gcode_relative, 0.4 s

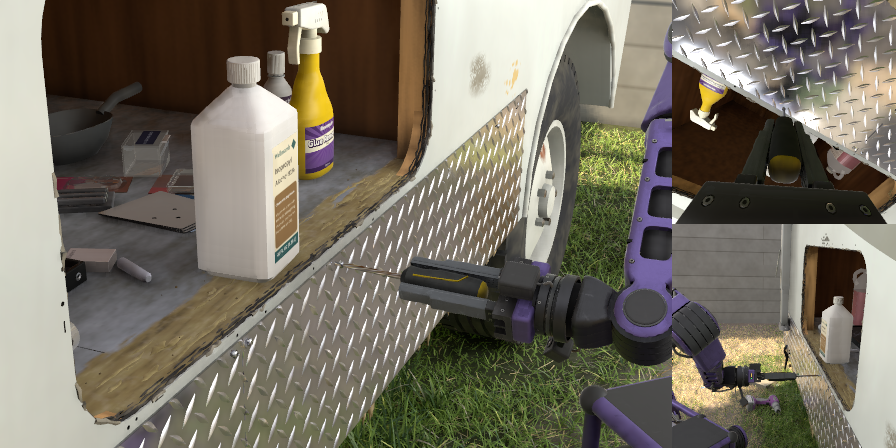R 359 350 -21, 71 70 1, -63 65 -43, 28. Camera -585 794 461, 87 -32 -37, -35 -94 0

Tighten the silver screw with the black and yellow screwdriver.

G91 G1 X-0.8 Y0.1 Z0.7 A35.6 B30.0 C10.2 S0.0
